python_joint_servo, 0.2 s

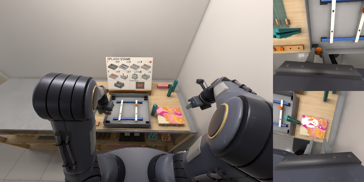R joints -81 27 -118 115 23 58 -62, 360 -332 260, 25 6 -97, 26 -97 0, 32. L joints -56 37 -66 117 19 45 -27, 387 208 137, 0 0 -100, -15 -99 -1, 24. Torso joints 577. Base. Head 0 47. Camera 52 -1 730, 68 0 -73, 0 -100 0
right.servo_j([-1.408, 0.475, -2.060, 2.003, 0.405, 1.014, -1.081])
right.gripper.move(0.032)
left.servo_j([-0.972, 0.642, -1.159, 2.050, 0.325, 0.787, -0.465])
left.gripper.move(0.024)
torso.move(0.577)
base.move(0.000, 0.000, 0.000)
head.move(-0.001, 0.820)

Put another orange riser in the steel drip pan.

right.servo_j([-1.409, 0.475, -2.061, 2.002, 0.405, 1.015, -1.082])
left.servo_j([-1.054, 0.709, -1.115, 1.986, 0.365, 0.844, -0.399])
left.gripper.move(0.000)
